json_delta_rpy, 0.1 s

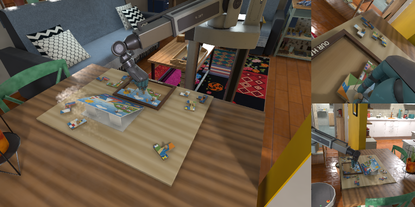R 513 -298 44, -3 -3 -100, 7 100 -4, 0, tips 15 38 122, 19 64 122, 6 36 87, -9 31 78, -19 32 70. Base. Camera 1240 93 596, -72 -31 -63, -39 92 0

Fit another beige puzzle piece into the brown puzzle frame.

{"arm": {"grip": 0.01, "thumb": {"thumb_x": 0.1, "thumb_y": -2.6, "thumb_z": 0.1}, "index": {"index_x": -0.5, "index_y": 1.3, "index_z": 0.0}}}
